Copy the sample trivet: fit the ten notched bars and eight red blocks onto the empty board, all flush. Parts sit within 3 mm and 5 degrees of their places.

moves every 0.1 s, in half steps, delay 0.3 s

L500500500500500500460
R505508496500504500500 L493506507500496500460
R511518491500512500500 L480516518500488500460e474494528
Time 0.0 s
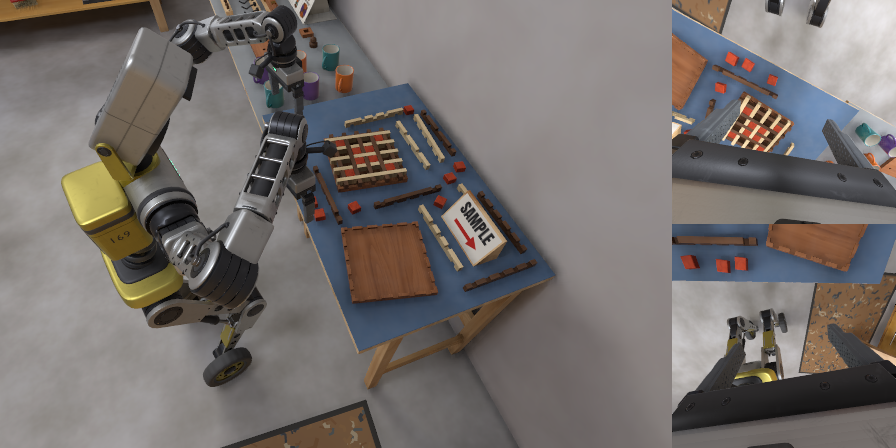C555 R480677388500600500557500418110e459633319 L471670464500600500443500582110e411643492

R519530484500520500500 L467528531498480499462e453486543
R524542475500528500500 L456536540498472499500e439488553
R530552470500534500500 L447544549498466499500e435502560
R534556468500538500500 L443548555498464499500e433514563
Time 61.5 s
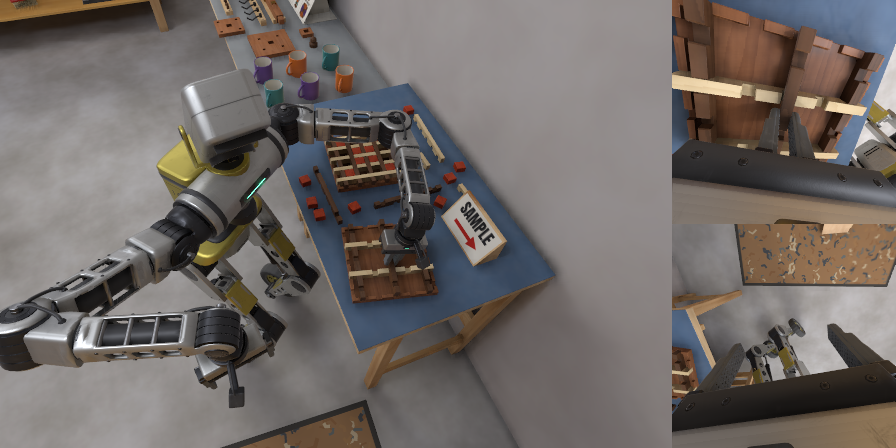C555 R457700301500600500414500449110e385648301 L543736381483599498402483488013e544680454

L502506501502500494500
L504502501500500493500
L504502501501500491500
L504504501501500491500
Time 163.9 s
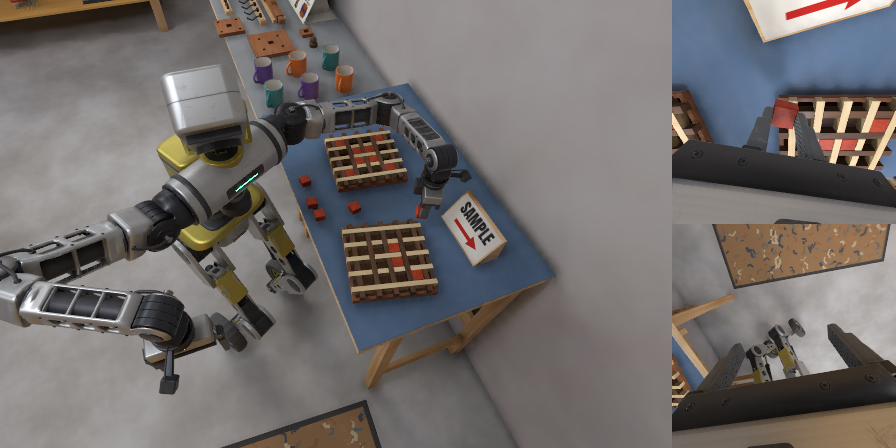C555 R434700307500600500406500465110e363647319 L567723416500600500492500400030e543686482

L484530484500492500500
L495524494
L499512497500498500500
hold
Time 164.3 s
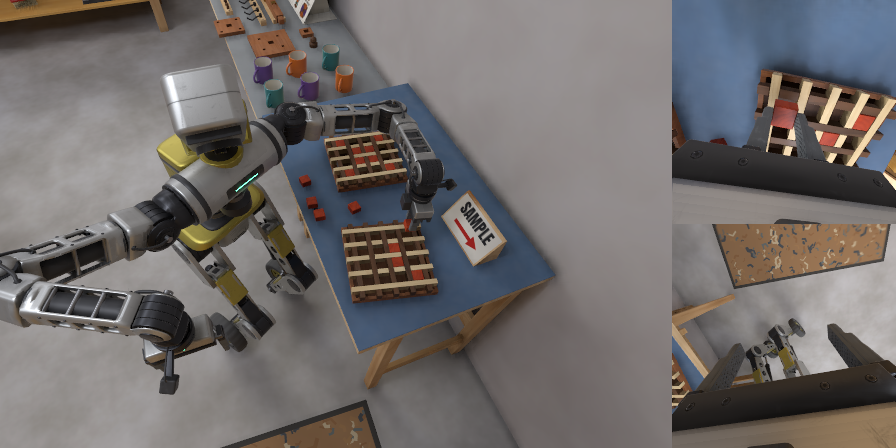C555 R434700307500600500406500465110e363647319 L558727407500600500511500401030e545689476

L500500500500500500500
hold
hold
L500504500
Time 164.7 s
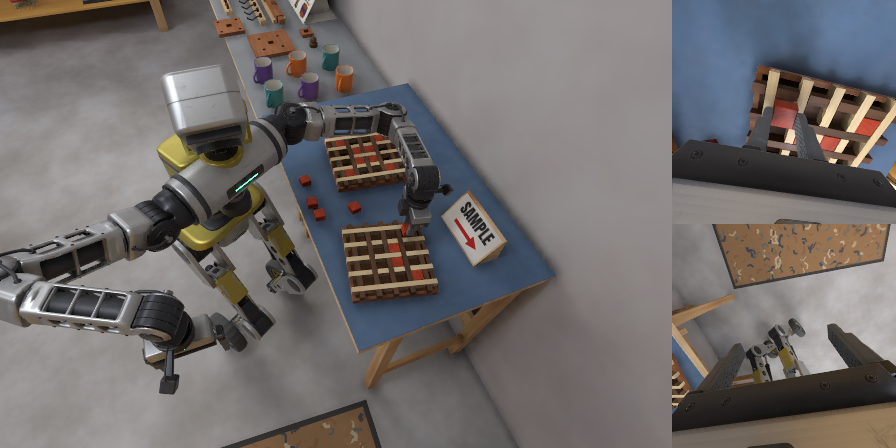C555 R434700307500600500406500465110e363647319 L558730406500600500512500401030e545690476

L500508500
L500510500
L500512500
L500512500
L500512500
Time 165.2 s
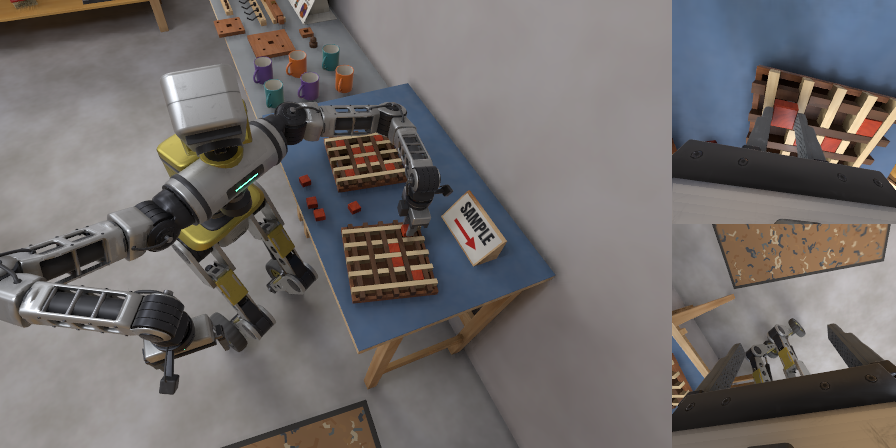C555 R434700307500600500406500465110e363647319 L558731406500600500512500401030e544690476

L500510500
L500512500
L500510500
L500508500
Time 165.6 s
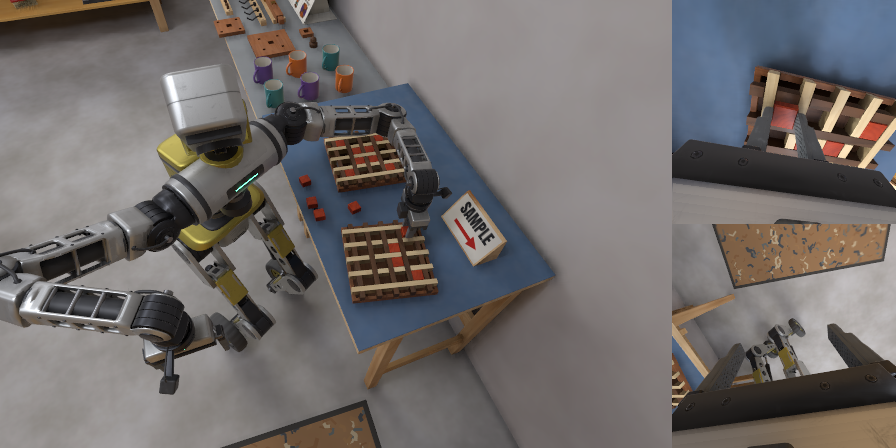C555 R434700307500600500406500465110e363647319 L558734406500600500512500401030e544691476

hold
hold
hold
hold
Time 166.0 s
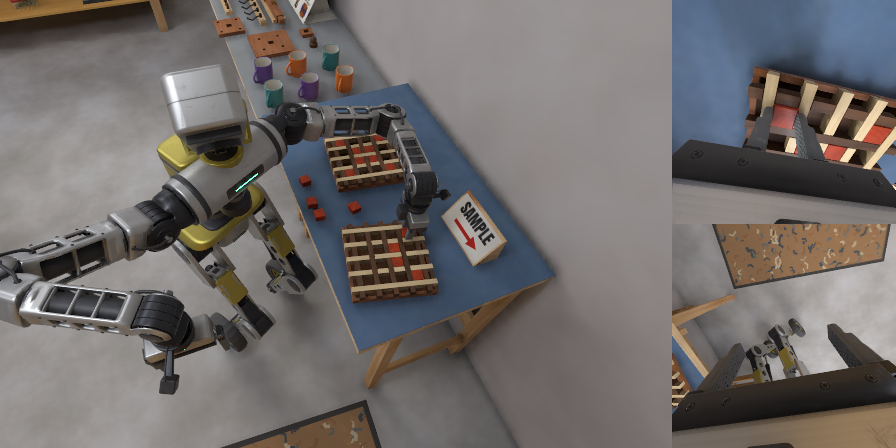C555 R434700307500600500406500465110e363647319 L558735406500600500512500401030e544692476

R501500498501502498500
R502500497503506495500
R503502495504510491500
R505502493503514488500
R506504492507518486500
R511504491511520481500
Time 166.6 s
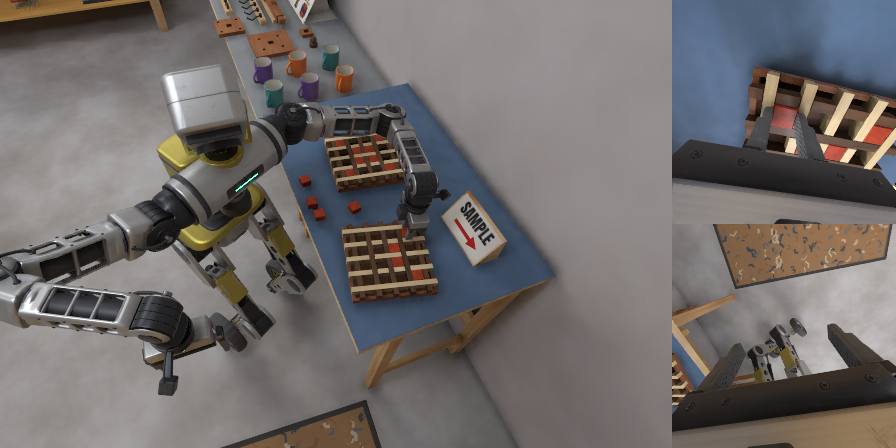C555 R434700307501600501406502467110e362648319 L558735406500600500512500401030e544692476

R517506490513524477500
R522506489517526475500
R528508490520526475500
R535510495524526475500e498578482
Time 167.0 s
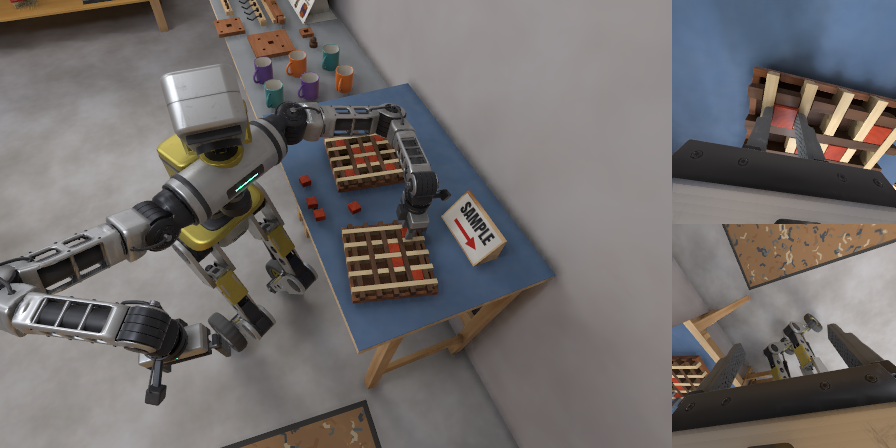C555 R435701305513599506403514479110e358655318 L558735406500600500512500401030e544692476

R544512499527524475500e509586477
R555510504531522475500e520590478
R567508512532518478500e535584473 Le501498498
R579504520534514479500e552576470
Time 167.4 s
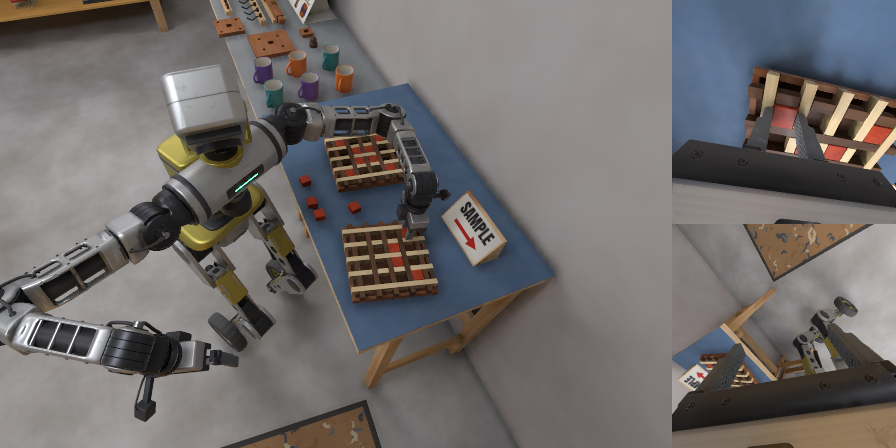C555 R441702303533593515406533501110e356669315 L558735406500600500512500401030e544692476

R591494531534510482500e568570469
R595490541533506487500e582562469
R595490548529498493500e594544470
R588496555521488502500e599530473
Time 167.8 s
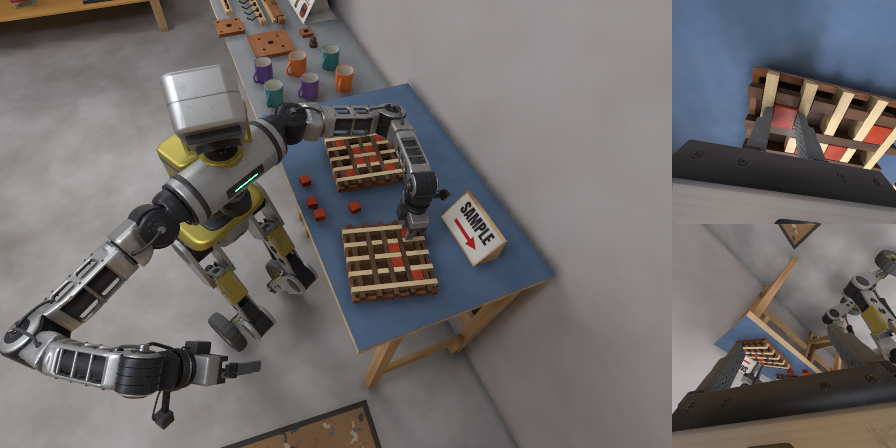C555 R455704306551581531414545523110e364687309 L558735406500600500512500401030e544692476

R579500561513482509500e603510476
R573502567504480515500e603494481
R569500569498480518500e602478485
R563498570494480520500e601464491
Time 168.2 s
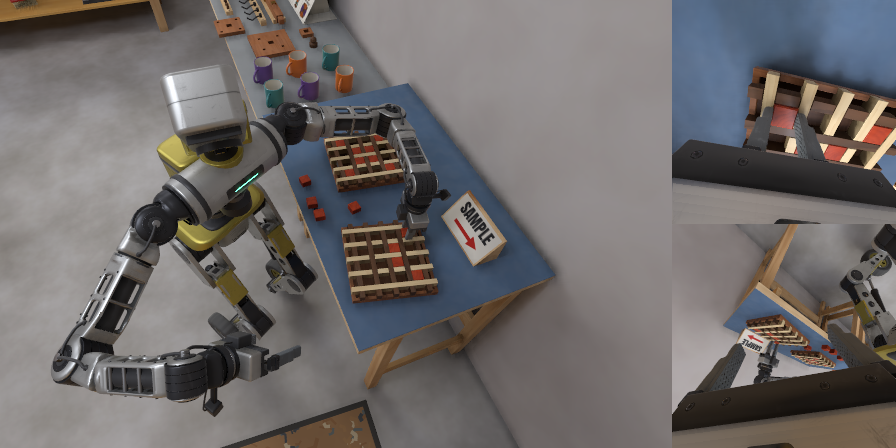C555 R475702315553570547415543532110e383698303 L558735406500600500512500401030e544692476

R556498567488482521500e602458500
R549496563481484521500e593448506
R541498557475486522500e589438512
R534498550471490521500e580434518 Le500500500
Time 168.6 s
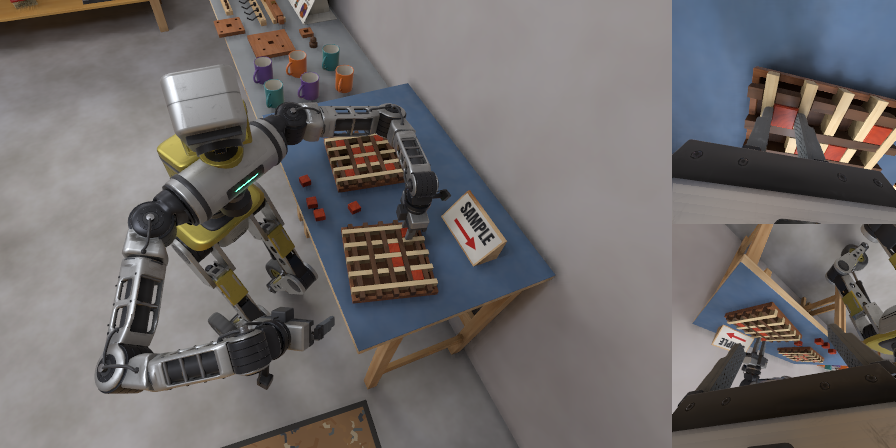C555 R490703330536576554407531519110e406694299 L558735406500600500512500401030e544692476

R529498539469492517500e569436523
R523496530467496516500e561434527
R519496522468498515500e550434529
R516496516469500513500e540440530
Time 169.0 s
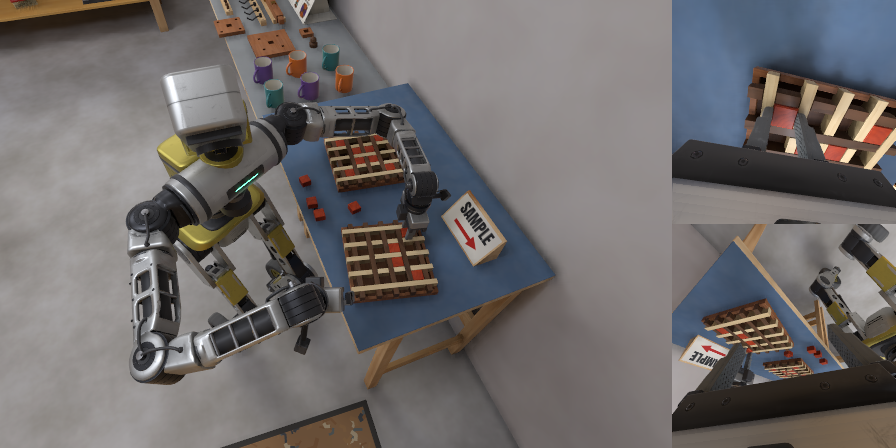C555 R499702343517589543402517505110e425681302 L558735406500600500512500401030e544692476

R513496509472500510500e533444530
R511494505473502508500e528452529
R509494501477502506500e524462526
R507494500482502505500e517470521
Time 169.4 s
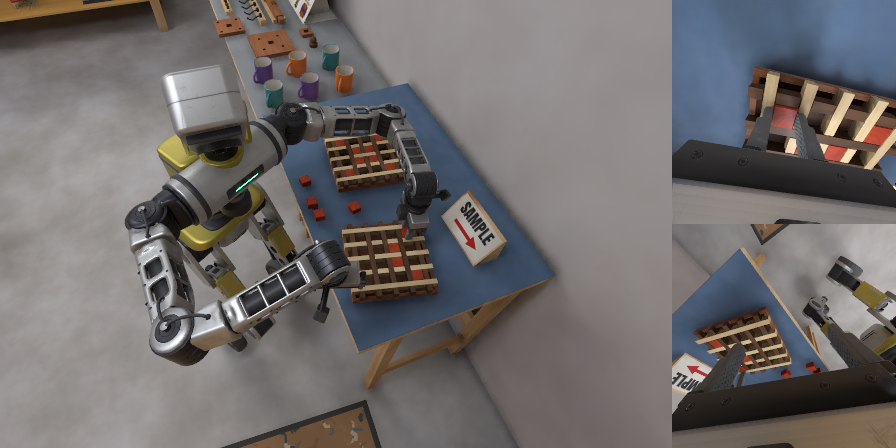C555 R503702348506598521400506500110e437668308 L558736406500600500512500401030e544692476

R504494498486502503500
R503496499492502502500
hold
hold
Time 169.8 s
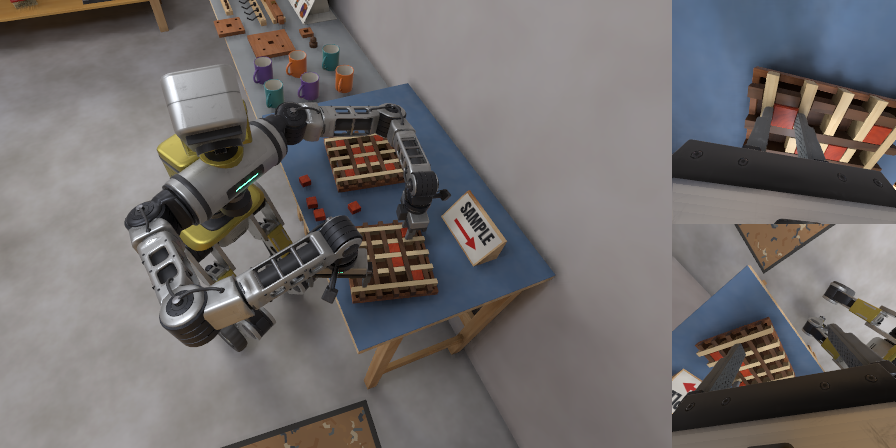C555 R505700348501600504400501500110e442659314 L558735406500600500512500401030e544692476

R500500500498500499460 L500500500500500500514
R500500500498500499460
R500500500500500500460
R500500500500500500475
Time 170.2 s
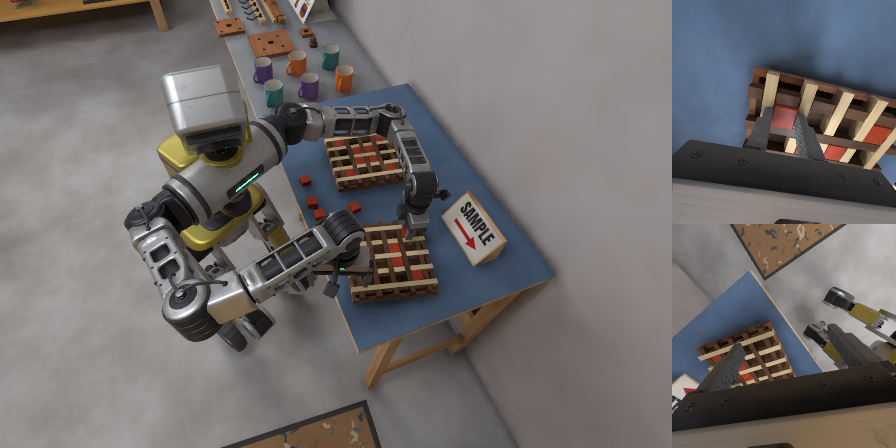C555 R506700348500600501400500501110e443658315 L558735406500600500512500401030e544692476

hold
hold
hold
L496492509
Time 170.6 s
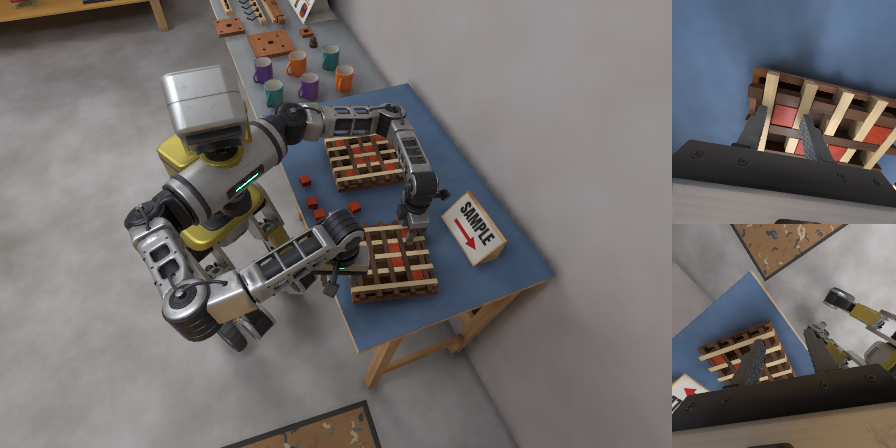C555 R506700348500600500400500501050e443657315 L558735406500600500512500401044e544692476

L490478522
L484462538
L479448551
L476438564
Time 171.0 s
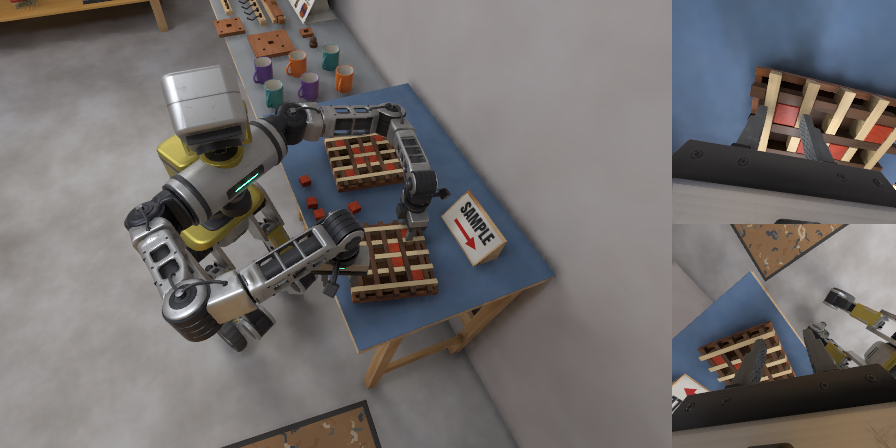C555 R506700348500600500400500501050e443657315 L557734408500600500512500401044e544692477

L474430570
L472428573
L472426573
L471430570
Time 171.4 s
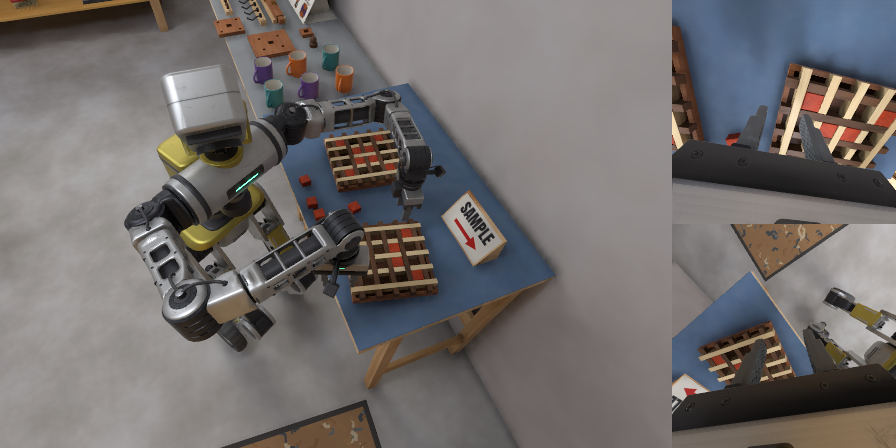C555 R506700348500600500400500501050e443657315 L553723419500600500512500401044e541687486

L474438562
L478448553
Re500500500 L485458543e477476530
L491472528e482476519
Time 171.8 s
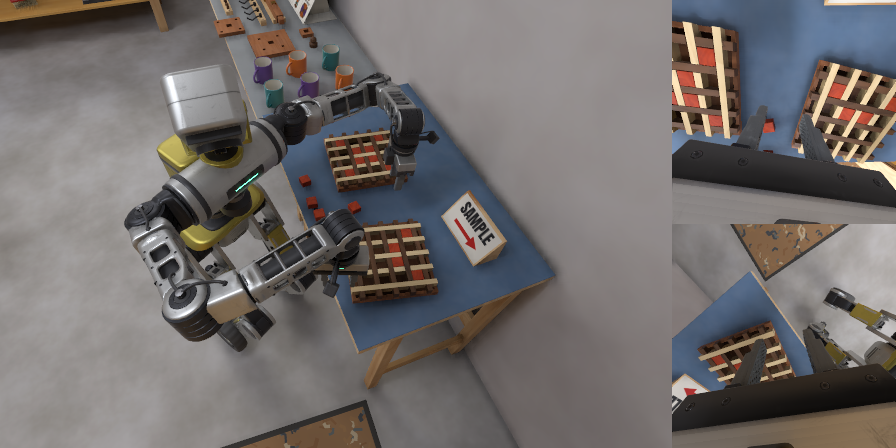C555 R506700348500600500400500501050e443657315 L547708434501600499512499401044e536682498

hold
hold
hold
L500500500
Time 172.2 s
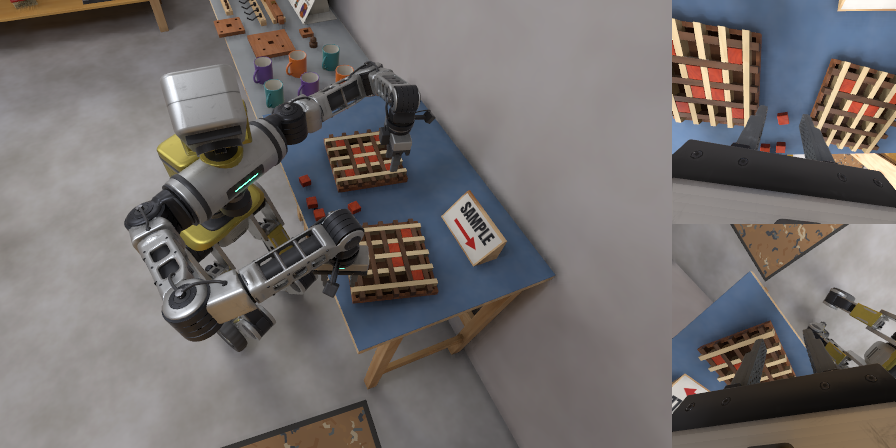C555 R506700348500600500400500501050e443657315 L544700442500600500512500401044e531677505

B499500501
B497500509
B492500522
L501500503 B485500537
R501498503500498500500 L499500504 B479499550
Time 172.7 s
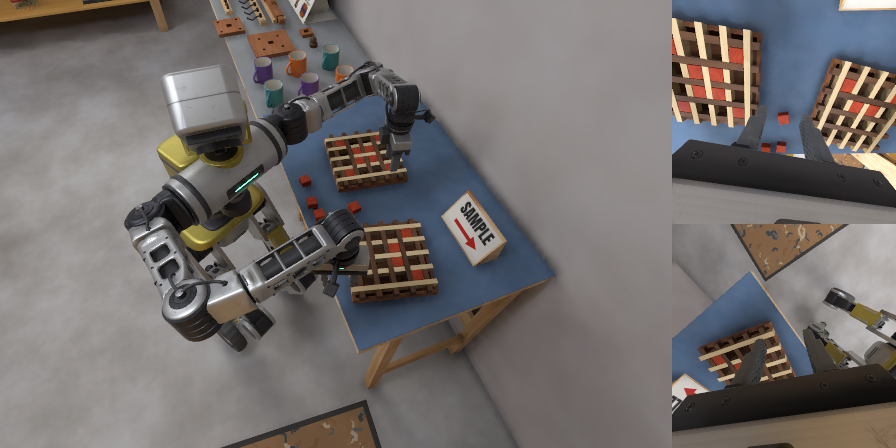C555 R506700348500600500400500501050e443657315 L544700442500600500512500401044e531677505

B476498561
B473498568
L499500502 B471498573
R499500502 B471498574
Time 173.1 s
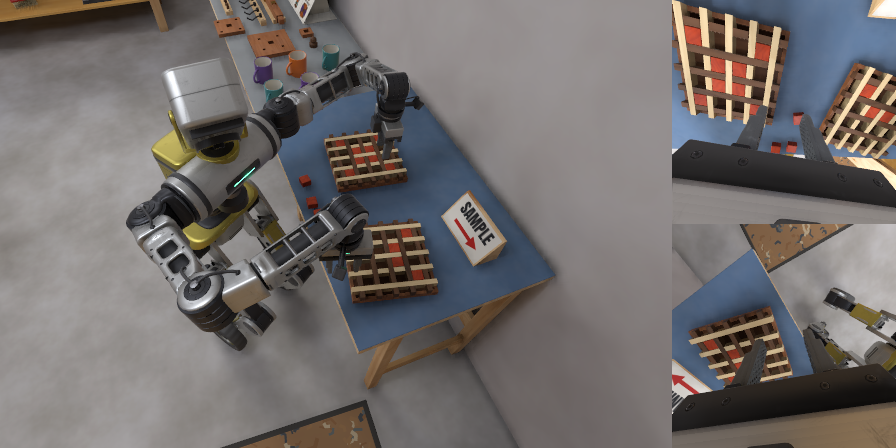C555 R509700360500600500400500491050e449657320 L537700457500600500522500402044e517677518

B472498573
B474499567
L501500498 B476499559
B481499548
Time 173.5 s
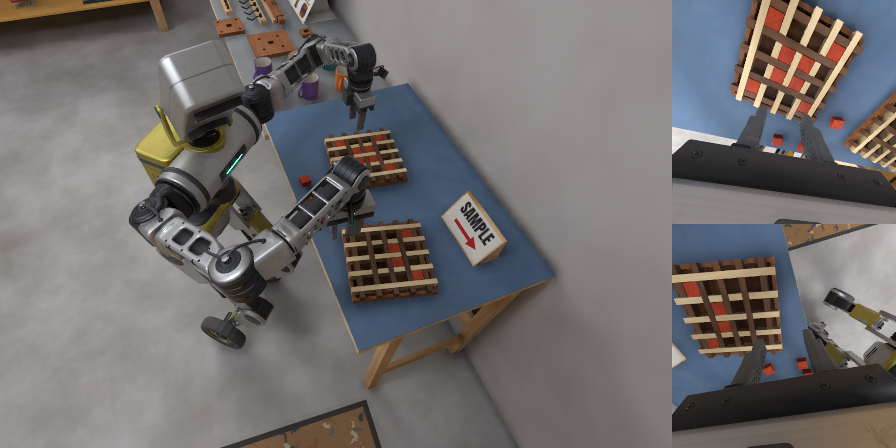C555 R510700385500600500405500470050e460658334 L517700486500600500542500409044e485677542

B486499535
L502500497 B492500520
R501502498
R501500496 L502500497
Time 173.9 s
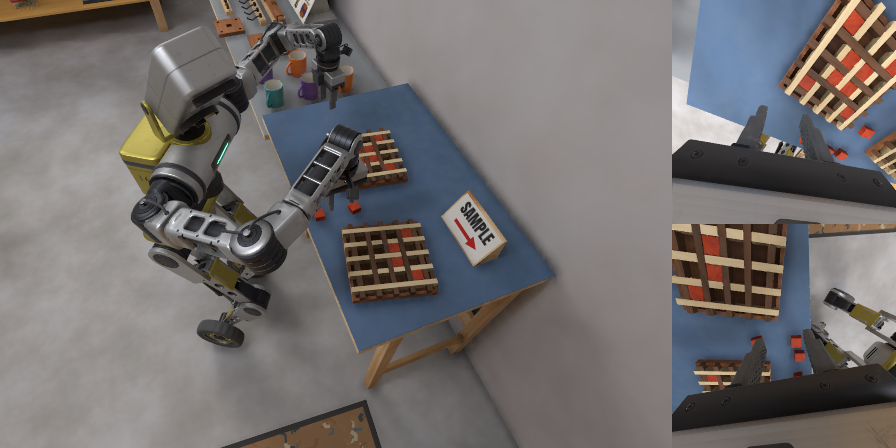C555 R507700406500600500412500453050e467658347 L496700507500600500557500418044e455677556

hold
R500500500
R499500502
hold
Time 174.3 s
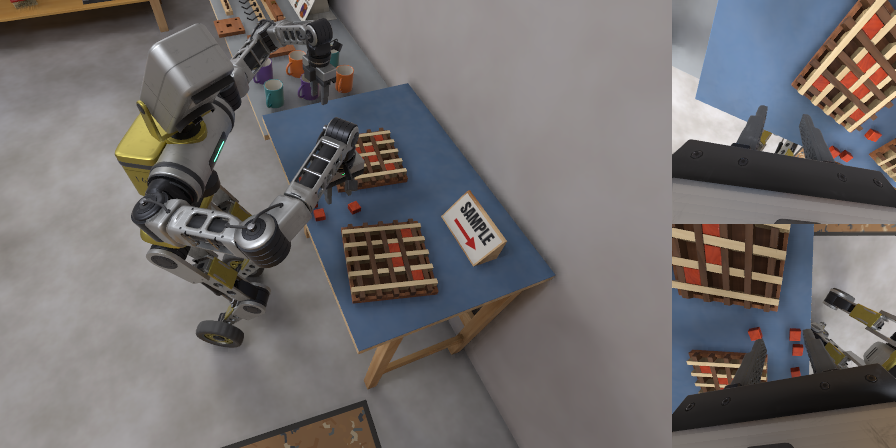C555 R506700410500600500413500450050e468658349 L492700510500600500560500420044e449677558

hold
R506514509
R513528521
R519544532
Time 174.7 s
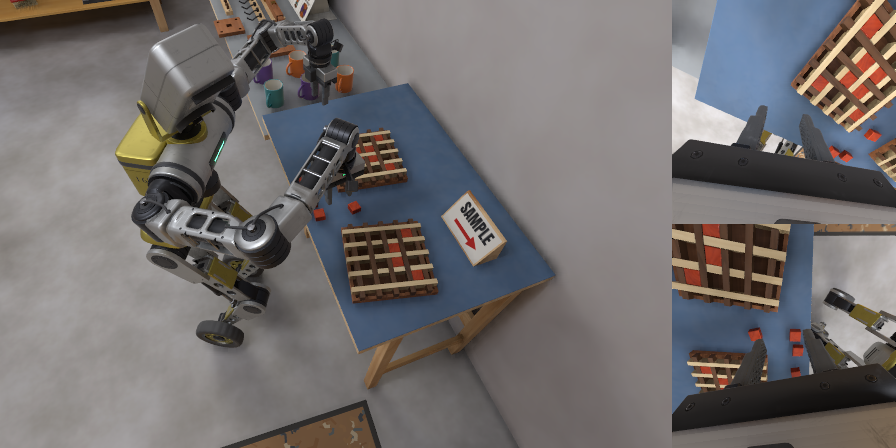C555 R506700410500600500413500450050e468658349 L492700510500600500560500420044e449677558

R523554540
R528564548
R530570552
R530572552
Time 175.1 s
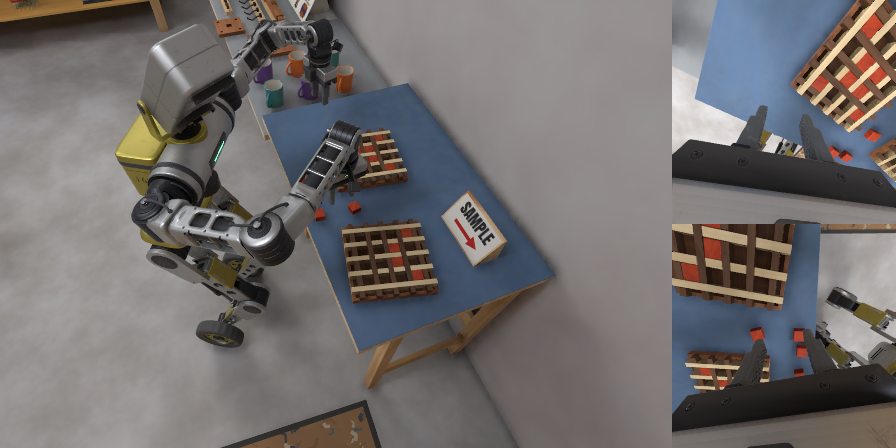C555 R509705413500600500413500450050e471660353 L492700510500600500560500420044e449677558

R529568549
R527558542
R521548536
R515538527500502500500
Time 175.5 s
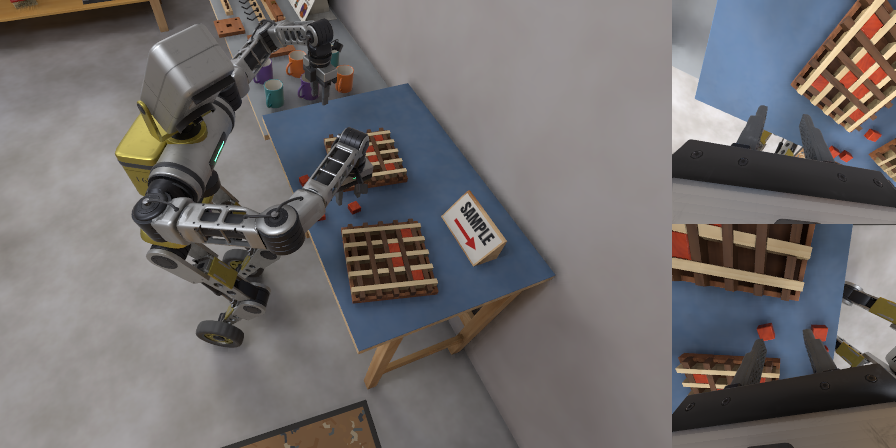C555 R515720424500600500413500450050e476667363 L492700510500600500560500420044e449677558

R513528521
R507514512
hold
R500500500
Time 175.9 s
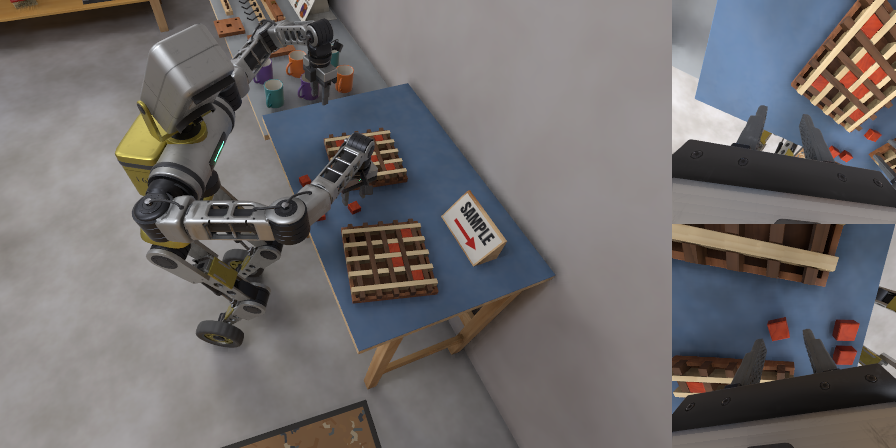C555 R520731432499600500413499451050e478674374 L492700510500600500560500420044e449677558

hold
R501502498
R501518498
R501536498
R503540499500502500500
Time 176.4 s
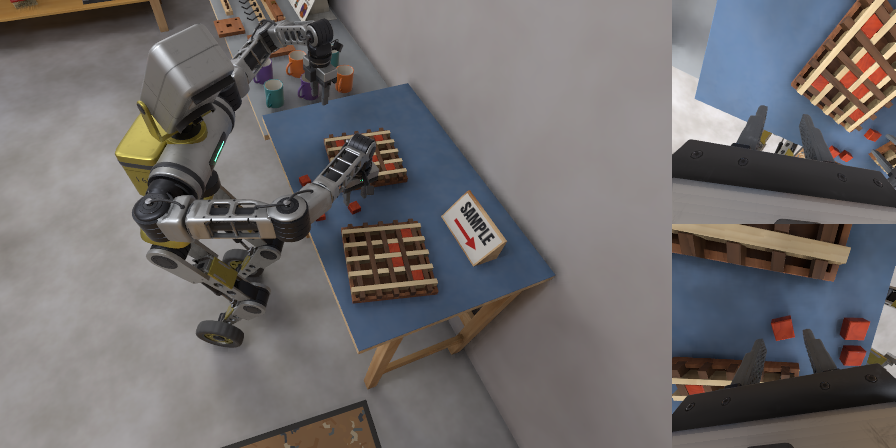C555 R520732433500600500413500451050e478674375 L492700510500600500560500420044e449677558

R501534498
R500520500
hold
hold
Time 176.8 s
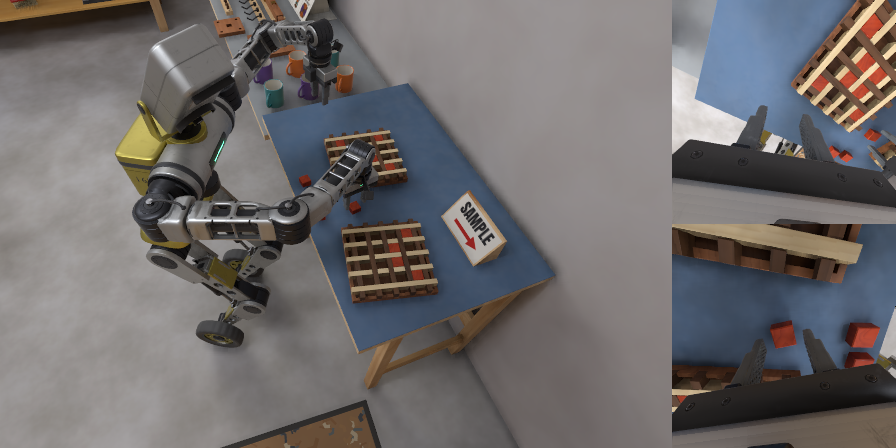C555 R521738433500600500412500452050e478678375 L492700510500600500560500420044e449677558

hold
R500500500498500499460
R500500500499500497460
R500500500500500500469
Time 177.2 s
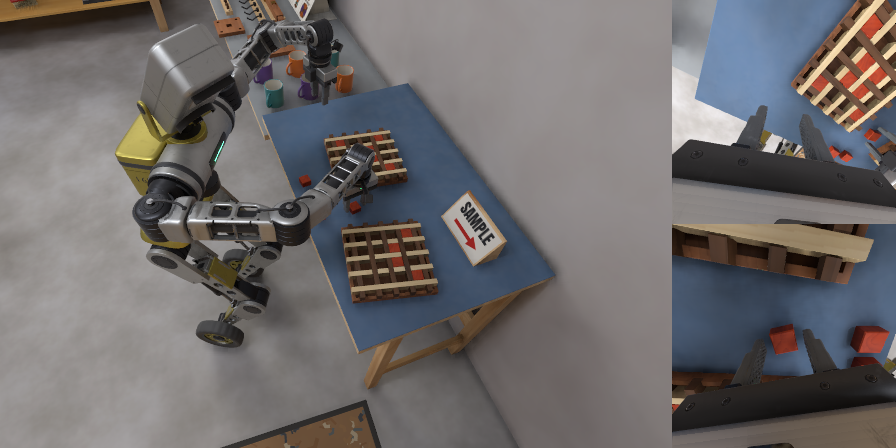C555 R521741433500600500412500452050e478679375 L492700510500600500560500420044e449677558

hold
R501488498
R499468494
R502448479501504498500
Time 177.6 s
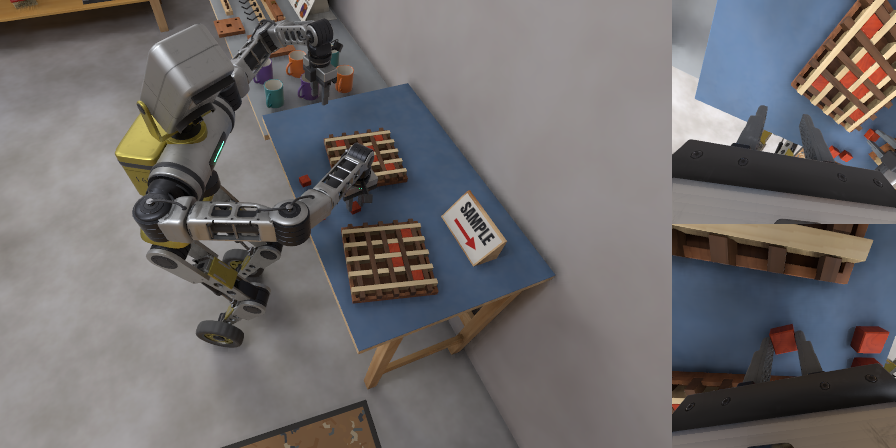C555 R521741433500600500412500452030e478679375 L492700510500600500560500420044e449677558

R505436457501508498500
R509440431500512500500
R509454409499514502500
R512472394499516502500
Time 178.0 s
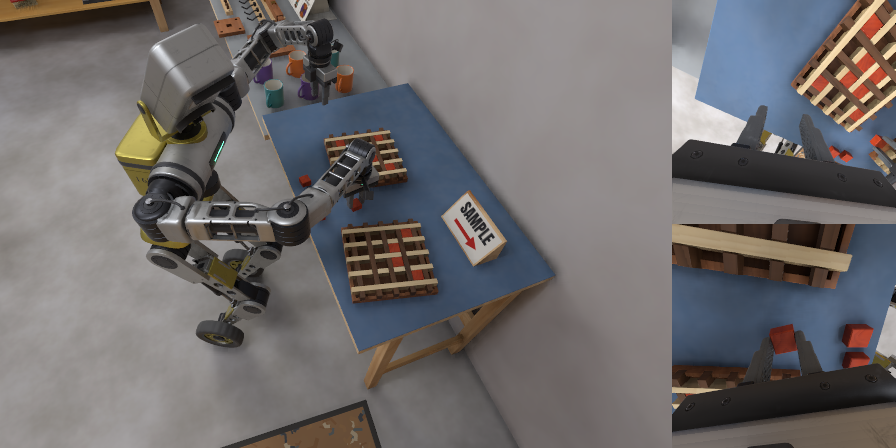C555 R521733430501600500411501454030e478676373 L492700510500600500560500420044e449677558

R512486387500518500500
R512496387500520500500
R512502387500520500500
R512506387499518502500
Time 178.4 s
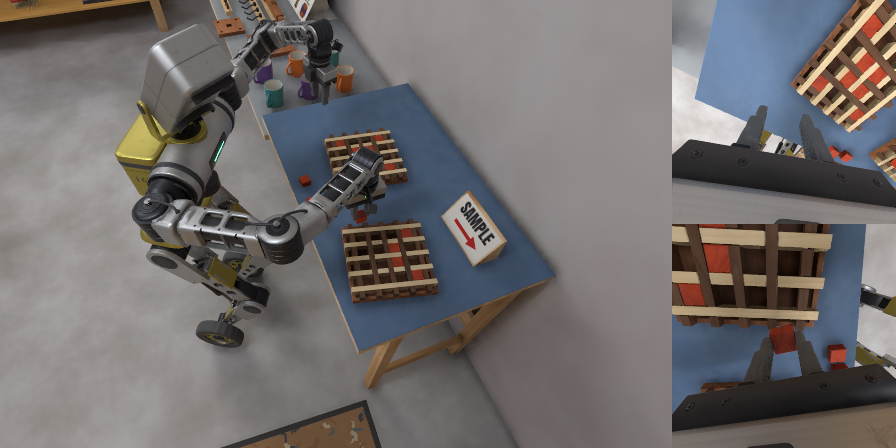C555 R523724410501600500407500463030e475670359 L492700510500600500560500420044e449677558

R512508390499518502500e468502444
R512510401500516500500e473500455
R509514416500514500500
R507518437500512500500
